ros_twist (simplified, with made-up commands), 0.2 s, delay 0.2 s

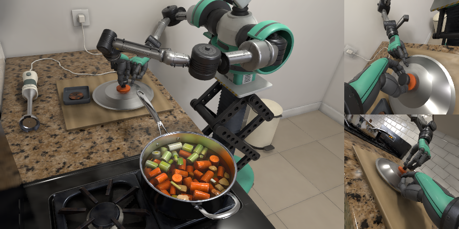R 454 -117 927, 35 31 -89, 68 57 46, 0, tips 33 78 95, 29 109 122, 5 40 64, -10 37 59, -22 37 54. L 540 -28 998, -1 -1 -100, 55 83 -1, 32, tips 14 -23 124, 24 -70 125, 6 -70 125, -10 -43 56, -22 -42 51. Base. Camera 800 932 1521, -38 -73 -57, -91 42 7

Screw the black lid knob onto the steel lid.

right_twist: {linear: {x: 0.000, y: 0.000, z: 0.000}, angular: {x: 0.00, y: 0.00, z: 0.00}}
right_gripper: {position: 0.000}
right_thumb: {thumb_x: 0.000, thumb_y: 0.000, thumb_z: 0.000}
right_index: {index_x: 0.000, index_y: 0.000, index_z: 0.000}
right_middle: {middle_x: 0.000, middle_y: 0.000, middle_z: 0.000}
right_ring: {ring_x: 0.000, ring_y: 0.000, ring_z: 0.000}
right_little: {little_x: 0.000, little_y: 0.000, little_z: 0.000}
left_twist: {linear: {x: 0.001, y: 0.002, z: 0.001}, angular: {x: 0.03, y: 0.02, z: -0.04}}
left_gripper: {position: 0.035}
left_thumb: {thumb_x: -0.005, thumb_y: 0.045, thumb_z: 0.005}
left_index: {index_x: 0.006, index_y: -0.025, index_z: 0.005}
left_middle: {middle_x: 0.000, middle_y: -0.030, middle_z: 0.005}
left_ring: {ring_x: 0.000, ring_y: 0.000, ring_z: 0.000}
left_little: {little_x: 0.000, little_y: 0.000, little_z: 0.000}
cmd_vel: {linear: {x: 0.000, y: 0.000}, angular: {z: 0.00}}
